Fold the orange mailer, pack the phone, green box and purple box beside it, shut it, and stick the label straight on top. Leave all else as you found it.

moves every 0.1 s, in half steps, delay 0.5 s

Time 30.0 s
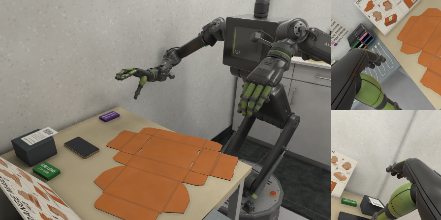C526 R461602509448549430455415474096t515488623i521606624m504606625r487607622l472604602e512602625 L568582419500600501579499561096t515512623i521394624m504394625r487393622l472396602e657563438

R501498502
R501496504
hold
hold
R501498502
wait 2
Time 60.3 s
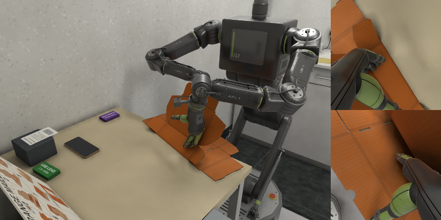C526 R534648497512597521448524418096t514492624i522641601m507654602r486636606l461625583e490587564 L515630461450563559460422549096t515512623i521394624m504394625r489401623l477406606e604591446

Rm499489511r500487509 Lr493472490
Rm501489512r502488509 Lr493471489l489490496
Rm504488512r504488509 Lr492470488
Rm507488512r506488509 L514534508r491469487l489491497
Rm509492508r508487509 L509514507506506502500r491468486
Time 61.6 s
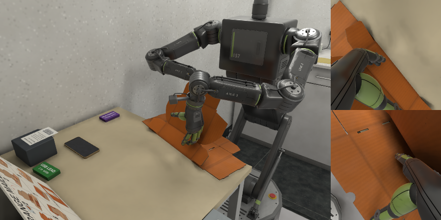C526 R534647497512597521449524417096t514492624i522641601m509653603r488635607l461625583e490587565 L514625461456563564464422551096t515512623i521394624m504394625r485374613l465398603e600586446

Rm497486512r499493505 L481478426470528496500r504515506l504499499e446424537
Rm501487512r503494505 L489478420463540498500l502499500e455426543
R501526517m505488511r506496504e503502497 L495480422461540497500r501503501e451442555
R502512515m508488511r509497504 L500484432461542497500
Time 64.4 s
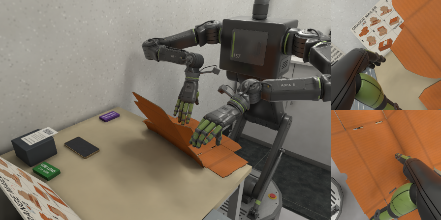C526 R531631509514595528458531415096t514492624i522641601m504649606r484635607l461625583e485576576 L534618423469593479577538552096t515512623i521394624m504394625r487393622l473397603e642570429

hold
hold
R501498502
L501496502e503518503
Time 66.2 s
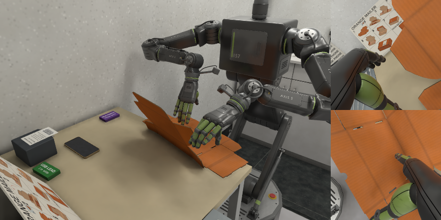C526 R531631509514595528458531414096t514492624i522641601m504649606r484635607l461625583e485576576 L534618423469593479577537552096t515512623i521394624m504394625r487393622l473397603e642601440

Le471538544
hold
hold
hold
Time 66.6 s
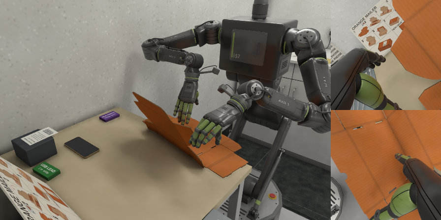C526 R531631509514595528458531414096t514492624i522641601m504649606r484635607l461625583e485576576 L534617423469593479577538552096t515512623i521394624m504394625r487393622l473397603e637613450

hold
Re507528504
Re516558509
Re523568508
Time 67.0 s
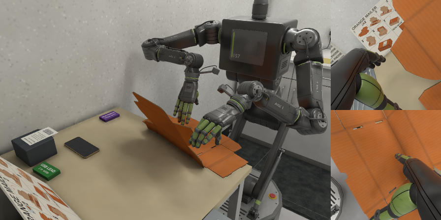C526 R531631509514595528458531414096t514492624i522641601m504649606r484635607l461625583e485576576 L534618423469593479577538551096t515512623i521394624m504394625r487393622l473397603e634618456

Re527568508
Re529566506
Re534566503
R500498500e539568501
Re544566498
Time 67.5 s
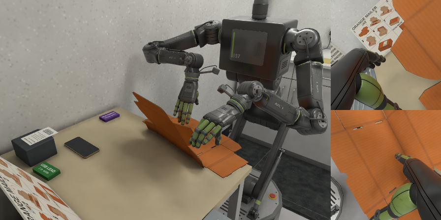C526 R531631509514595528458531414096t514492624i522641601m504649606r484635607l461625583e488586577 L534617423469593479577538551096t515512623i521394624m504394625r487393622l473397603e634618456

Re549566495
R502500501499500502500e554564494
Re557560491
R501498502e560556488
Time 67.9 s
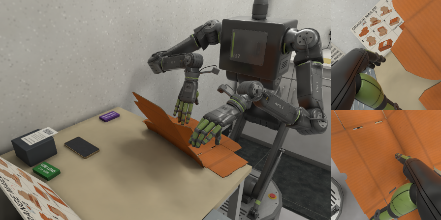C526 R531631509514595528459531414096t514492624i522641601m504649606r484635607l461625583e495601578 L534617423469593479577538551096t515512623i521394624m504394625r487393622l473397603e634618456

Re547540488
hold
hold
hold
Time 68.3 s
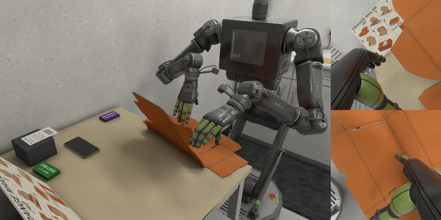C526 R531631509514595527458531414096t514492624i522641601m504649606r484635607l461625583e507615577 L534617423469593479577538551096t515512623i521394624m504394625r487393622l473397603e634618456

B498501500
B489506500
B475512500
B463518500
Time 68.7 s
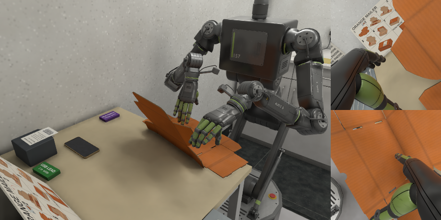C526 R531631509514595528459531414096t514492624i522641601m504649606r484635607l461625583e513620576 L534617423469593479577538551096t515512623i521394624m504394625r487393622l473397603e634618456

B455522500
B452524500
B454522499
L495502496 B462518499
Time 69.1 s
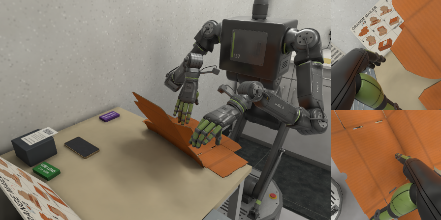C526 R533632510514595528459531414096t514492624i522641601m504649606r484635607l461625583e518620578 L536618424469593479577537552096t515512623i521394624m504394625r487393622l473397603e639618458

B474513500
B488506500
hold
hold
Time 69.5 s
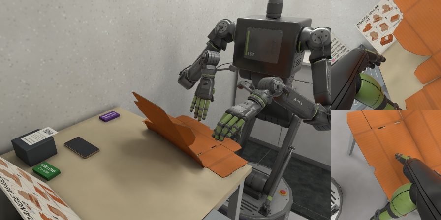C526 R556631519513595527459530414096t514492624i522641601m504649606r484635607l461625583e539620586 L559617433468592479577538551096t515512623i521394624m504394625r487393622l473397603e660618466

hold
hold
hold
hold
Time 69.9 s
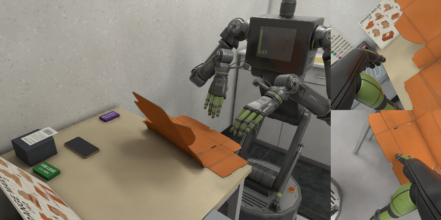C526 R566631523513595527458530414096t514492624i522641601m504649606r484635607l461625583e547620589 L569617437468592479577538551096t515512623i521394624m504394625r487393622l473397603e668618469

hold
hold
hold
R458506524489512509500t501502501i500493507m500487510r502484510l503495506e461470564 L471520494514498481500t500494501i500503501m500504500r500504500l499503502
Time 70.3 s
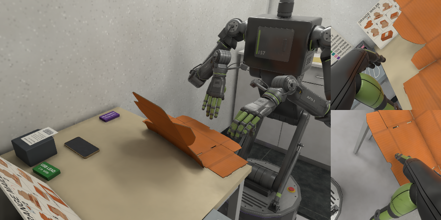C526 R565631522514595528458531414096t514492624i522641601m504649606r484635607l461625583e546620589 L568617437469593479577538551096t515512623i521394624m504394625r487393622l473397603e668618469

R417512545479526517500t501511501i499454525m500445520r504460515l510474522e442444625 L439540487527496462500t500485501i500511501m500513500r500512500l500510505
R401514556476530518500m500448517r503463512l510472522e465446640 L426544490528496458500i500513501r500512500
R406514553476528518500i499466513m500464506e494458627 L429542493528496460500t500494500i500510500m500505500r500510500l500504502e393428483
R424512541479522515500i500488502m500489500l502490505e511474601 L444536491524496465500t500498500m500505500l500502501e406426486
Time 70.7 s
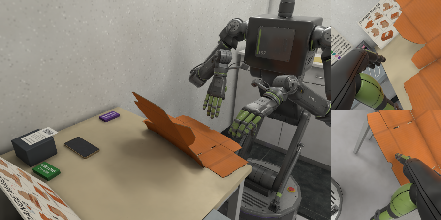C526 R565631522514595528458531414096t514492624i522641601m504649606r484635607l461625583e547620589 L568618436469593479577538551096t515512623i521394624m504394625r487393622l473397603e668618469

R441508531484518512500i500494500m500495500r500495500l501496502 L460528487518496472500e419434500
R449506527486518513500t500493499i500497500m500498500 L466526488517498476500i500501500r500501500
R446508531486518513500t501508501i500490501m500494500 L469522491514498479500m500501500
R427514540481524516500t500503500i500496501m500499500 L482512497
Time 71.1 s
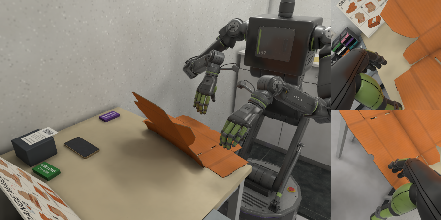C526 R547634531506599512441513420083t515501625i521599625m504599626r487598621l471599605e539609617 L556627435494600497582506558077t515498624i521407626m504406625r487405622l473406607e644606465

R419514544481526517500t501519499i500490500m500495499 L498502501501500498500
R455506527489516511500t500495498i500505499m500501500
R490500507t500500499i500501500m500499500
Rt500490499i500507499m500502500
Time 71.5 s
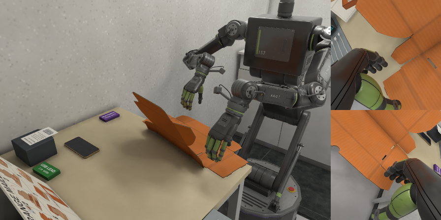C526 R531637539495600498428495431075t515501625i521590625m504591625r487592621l473592608e542603632 L546634433519597514578477558074t516498624i521409625m504409625r488408622l473407608e626591467

Ri500503500
R502498501t500496500
hold
R504514501 L502516499
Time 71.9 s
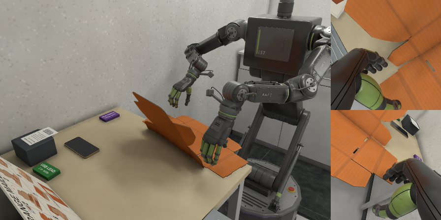C526 R520639545487599490421483441063t515509625i521586626m504589625r487591621l473592608e545598641 L546635433520597514578476558074t516498624i521409625m504409625r488408622l473407608e625590468

R504542499 L501544496
R502554499 L499556496
R502546499 L499546496
R502534501 L502528499
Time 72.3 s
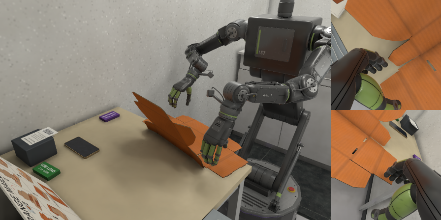C526 R520639544487599490421483441072t515503624i521590625m504590625r487591621l473592608e545598641 L546635433519597514578476558074t516498624i521409625m504409625r488408622l473407608e625590468

R504530501
R504520501
R502508499
Li501499500
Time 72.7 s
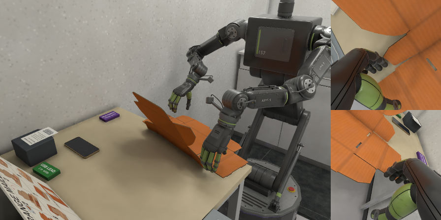C526 R520649544487599490421483441072t515503624i521590626m504590625r487591621l473592608e549603641 L545645432520597515578476558074t516498624i521409625m504409625r488408622l473407608e624591470

hold
Li501498500
R502496501
hold
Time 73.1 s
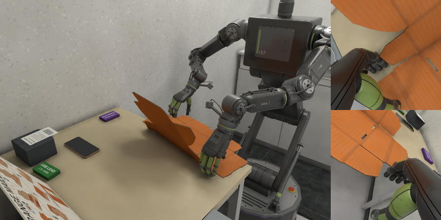C526 R520654544487599490421483441072t515503624i521590626m504590625r487591621l473592608e551605641 L545646432518597514578477558073t516498624i521410625m504409625r488408622l473407608e624592470

R501496498 Li500497500
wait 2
R501498498 L505504504
R497496487 L511504513i501496500
R492494477 L516504523
R477494477500494500500 L519504520502494499500
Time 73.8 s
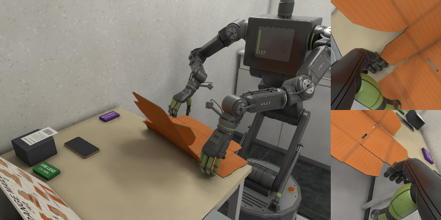C526 R520654544487599490421483441072t515503624i521590626m504590625r487591621l473592608e551605640 L545646432518597514578477558073t516498624i521410625m504409625r488408622l473407608e624592470

R466498482500486500500 L520506512502486499500i501502500
R459498484499484502500 L521504508501484496500i501504500
R461498485498484499500m500501501 L521504508501484496500i500505500
R461498483498484499500 L519504505503484497500
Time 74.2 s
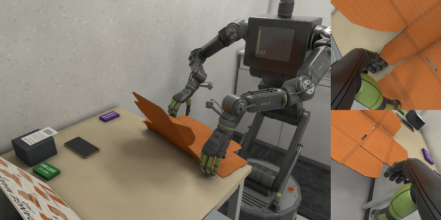C526 R519654542487599490421483441072t515503624i521590626m504590625r487591621l473592608e550607638 L546646433518597513578477558075t516498624i520406625m504409625r488408622l473407608e626595470

R464496482500484500500 L519504505502484499500i500504500
R478496488500490500500m500501500 Li500504501
R495496496i501501500m500502500 L508500502
R503488503 L506486502
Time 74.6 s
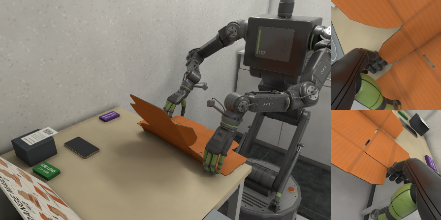C526 R511654538487599489427483434072t515503624i521590626m504590625r487591621l473592608e545604636 L549646436517597515572477566075t516498624i522406625m504409625r488408622l473407608e630599470

R505476504 L504470499i499502500
R503466503m500500499 L503452497501500498500
R503460503e486474506 L502448499i500499500
R501452502m500499500 L502466499i500498500
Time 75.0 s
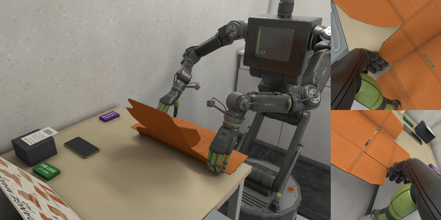C526 R504654535489599487433483427072t515503625i521590626m504590626r487591621l473592608e542601634 L551646436515597517566478572073t516498624i522410625m504410625r488408622l473407608e632601470

R501448502i499499500 L502486499
R502464501
hold
hold
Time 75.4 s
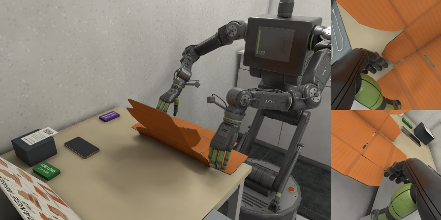C526 R504649536489599487433483427073t515503625i522591626m504591625r487591621l473592608e540597635 L551639436516597517566476571072t516498624i521412625m504409625r488408622l473407608e631598468

hold
L504498501
hold
R504500499
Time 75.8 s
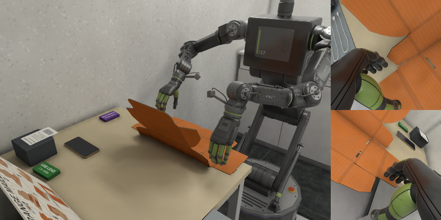C526 R504640536489599487433483427073t515503625i521591626m504591625r487591621l473592608e538593636 L551636436517597517566476571073t516498624i521410625m504409625r488408622l473407608e630597468

hold
R504498501
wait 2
Rt504507500i500505500m500509500r500508500l500507497
Rt504516500i501511498m500517499r500515498l500508497
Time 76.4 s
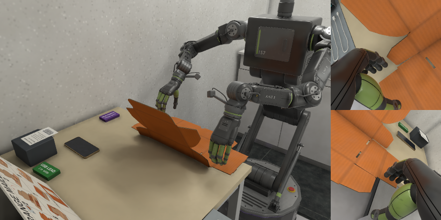C526 R504641536489599487433483427073t515503625i521590626m504591625r487591621l473592608e538594636 L551636436517597517566476571073t516498624i521410625m504409625r488408622l473407608e630597468

Rt503515500i502516496m500517498r499516497l498505498
Ri502516496m500517497r498516496l496505498
Ri502516495m500516496r498516494l496505498
Ri501515493m500516494r498515493l497505497
Ri501515492m500516493r499513494l498505497
Ri501514491m500515493l499505497
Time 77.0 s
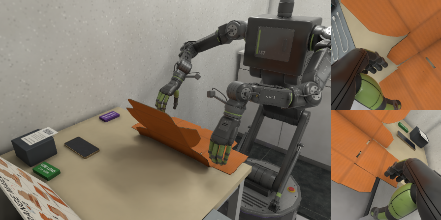C526 R504641536489599487433483427073t518513625i521598625m504603625r487602621l473598606e538594636 L551636436517597517566476571073t516498624i521410625m504409625r488408622l473407608e630597468

Ri501510494r500506497l498507495
Ri501506496m500508496r500506497
Rm500506497l498505496
Rm500506497r499504498l498507494
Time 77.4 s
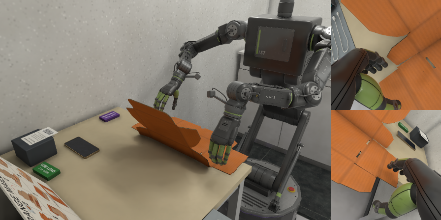C526 R504641536489599487433483427087t519519625i523619617m504623620r485622613l468603603e538594636 L551636436517597517566476571073t516498624i521410625m504409625r488408622l473407608e630597468

Rm501505497r499503498l498507493 L505498505499500502500t500498500r500503500l500502501
Rm501505497l498507493 L518496526493504510500t500491500i500504500m500502500
Rm500504497r500501499l497507492 L532496548486508519500t500498500i500501500m500501500
Rt501500500m500504498l498506494 L541498561483510522500t500489500i500506500m500504500
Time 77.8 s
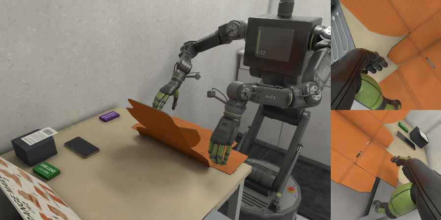C526 R504641536489599487433483427096t519519625i525632609m504638613r485631609l466610598e538594636 L551636436517597517566476571073t516498624i521410625m504409625r488408622l473407608e630597468

R500496492504490501500t503500500m500504498 L547498571483512524500t499502500i500499500m500501500e585562509
R494494476510470503500m500503498 L554498583479516530500i500499500m500501500
R487490463516456502500 L559498595476518535500i500498500
R487488459518452503500t502500500 L565500603473518538500
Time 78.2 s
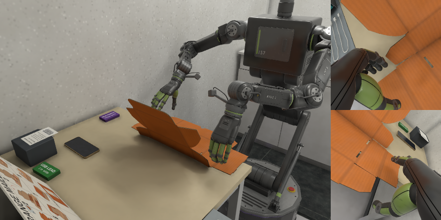C526 R504641536489599487433483427096t519519625i525632609m505645609r484635607l464618590e538594636 L553636439512598513568482571067t516493624i521412625m504410625r488411622l473409608e638605468

R489486457516450502500t502500500 L566500606473520538500t500501500
R491486458516450500500t502500500 L564500605473520538500
R489486457518448503500t502500500 L557506601473522538500e617524558
R489488457518448503500 L543518591477526537500e610510553
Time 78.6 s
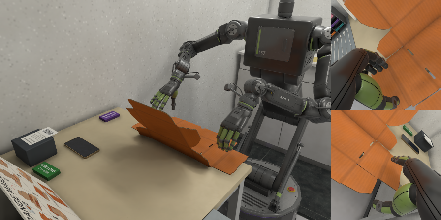C526 R503640532490599493449489415096t522519625i525632609m504649606r484635607l462623585e534592631 L564636458488599495577513562067t515494624i521412625m504412625r488411622l473409609e660620472

R489490457518450503500 L526534580482532534500e590500548
R489490457516450502500 L504554568487538532500
R489488457516450502500 L486568556492542529500
R490490460516452502500 L475574545493540525500
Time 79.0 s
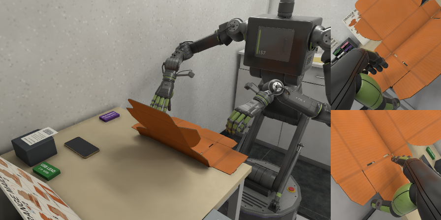C526 R500638523490600503486501401096t524519625i525632609m504649606r484635607l462623585e528592617 L576636480458588478577548543068t515494624i521412625m504412625r488411622l473409609e687628484

R492490462516454502500 L469576535494536523500
R492490462516452502500 L462582525496528522500
R492490460516450502500 L454582514498518520500
R495498457516454502500 L444566491499510518500
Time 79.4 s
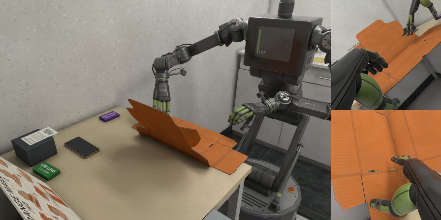C526 R497636514487598512524514404096t525519625i525632609m504649606r484635607l462623585e524592598 L577646496432572485570569517068t515494624i521412625m504412625r488411622l473409609e701629495

R505508454513462504500 L440544469501504513500
R521528448510472503500 L462520473500500506500
R530544450508482502500 L490504491499500502500
R520542474
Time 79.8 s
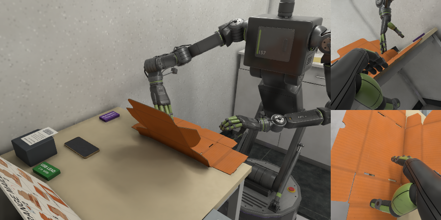C526 R494634506482597517553524419096t525519625i525632609m504649606r484635607l462623585e523586577 L569661501421561497561579502068t515494624i521412625m504412625r488411622l473409609e689637522

R503530497
R493526509
R496528507
R496534507i500501499m500497503
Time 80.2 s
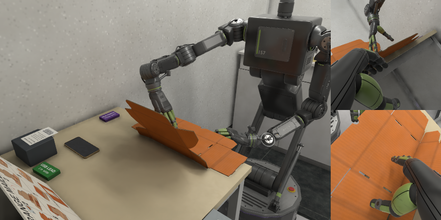C526 R497640494476595521573532439096t525519625i525632609m504649606r484635607l462623585e530583557 L559670497416554500554584500068t515494624i521412625m504412625r488411622l473409609e675638522

R495540509i499502498m499493507
R498538508i499504497m498490511r500498502
Rt500499500i499505495m498490511r500497503
Rt500498500m498488512r501495505
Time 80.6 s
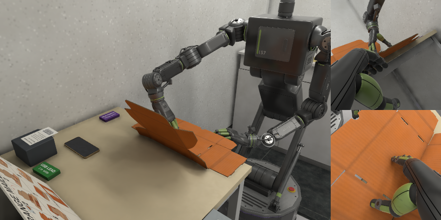C526 R496645494476595520573531439096t525519625i525633608m505652603r484635607l462623585e532583555 L559669497416554500554584500068t515494624i521412625m504412625r488411622l473409609e676638522

R501530504t500497501i499498502m498487513r501493506
Rt500497501i500493507r501491507
Rt500497501i500493506m497486513r501491507
Rt499498500r500491506 L499502496
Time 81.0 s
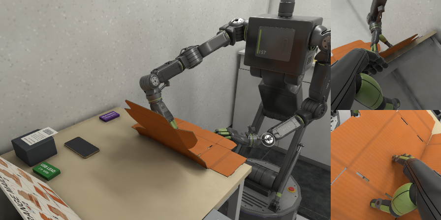C526 R496647494480597515574525438096t525518625i525637605m504654601r484637605l462623585e532583554 L559669497416554499554584500068t515494624i521412625m504412625r488411622l473409609e675638522

Rt499499500m496489510r500493504 L497502495
Rr500496502 L495502495
Rr500498500
Rt501501500m496490509r500501500
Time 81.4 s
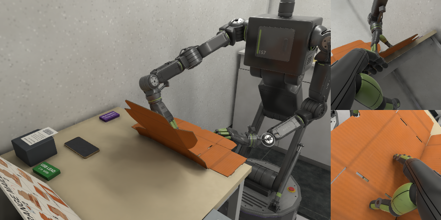C526 R496647494480597514575524438096t525515626i524636605m505652604r484634608l462623585e532584554 L559669497416554499554584500068t515494624i521412625m504412625r488411622l473409609e675638522

R497530510517502513500t501503499r500502499
R498530508r500501501 L499496498
Rm497488511r500501500 L499480489500502500500
Rm498486513 L499460483500506500500
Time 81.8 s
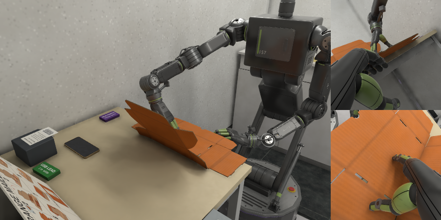C526 R496647494480597513575524438096t524514626i524635606m504651604r484633608l462623585e532584554 L559670497416554499554584500068t515494624i521412625m504412625r488411622l473409609e675638522

Rt500499500r501500500 L498448479
Rm499486512r502500499 L495446480501502498500
Rt500498501m500486513r502502497 L495444482502500492500r499496499
Rm501486513r503503496 L493444481501496488500r498495499
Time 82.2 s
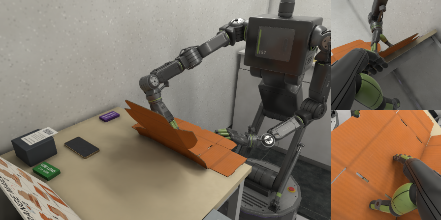C526 R496647494480597513575524438096t525517625i523636605m504652603r484636607l462623585e532584555 L559668496416554500554584499068t515494624i521412625m504412625r488412622l473409609e676638520

Rm501486512r503502497 L492450483500494484500
Rt499500500m502486513r501499501 L490452485501494482500r498495500
Rr499498503 L493462481502492480500r499495500
Rt500499500m503487512r498498503 L495472474501488473500l498495499
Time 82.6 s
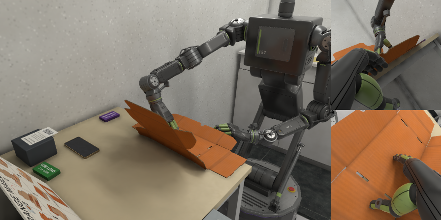C526 R496647494480597513575524438096t525516625i523636605m503652603r484635607l462623585e532584555 L558659493417556502556583498068t515494624i521412625m504412625r488415622l473409609e681637510

Rm503486512r497497503 L492476469501488465500
Rr496495504 L487476465501490461500r500501500l496494498
Rr495493505 L481478464504490457500r501502500l495495498
Rm503489511r495493505 L477480464504490455500r501502500
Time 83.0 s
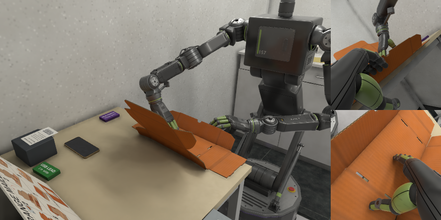C526 R496647494480597514574524438096t524515626i523636605m504652603r486637604l462623585e532584554 L557648490425566499566575502068t515494624i521412625m504412625r487411621l474413610e681625478

Rm503491510r496493505 L472482467504490455500r501502500l494495498
Rm503492509r498494504 L467486468506490456500
R497530512m503490510r500495504 L465490469507490458500
Rt500501500m502487512r502496503 L473500476506494471500l499497499
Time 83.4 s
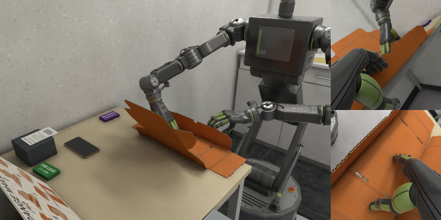C526 R496647493480597514574524438096t524514626i524635606m504651603r484636607l462623585e532584554 L555643484444583494582556509068t515494624i521412625m504412625r487409621l475412609e668604456

Rm502488511r504497503 L485512486r498495501l501499500
Rr506498502 L492522492r498494501l502500500
Rm501488511r506498502 L495528495501500498500r497494501
Rm500487512r506499501 L495534495r497493501
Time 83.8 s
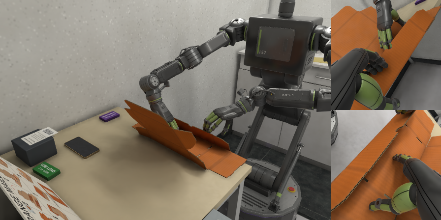C526 R496647493480597514574524438096t524514626i524635606m504652603r482634608l462623585e532584554 L551640478474596495595527518068t515494624i521412625m504412625r489415621l471410609e651586450

Rm499486512 L494540492r497492501
Rr503499500 L496542493
Rr500499500 L498538493r498491502
Rr497499499 Lr498491502
